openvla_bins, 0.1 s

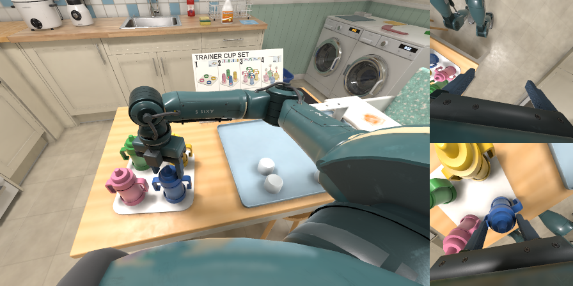R -129 78 481, 1 71 70, 97 15 -17, 62. L -429 159 56, 0 71 71, -85 37 -37, 110. Base. Head -32 45. Camera 524, 0 -71 -71

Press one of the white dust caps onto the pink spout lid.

128 123 123 128 128 128 167 128 128 128 128 128 128 255 128 128 128 128 128
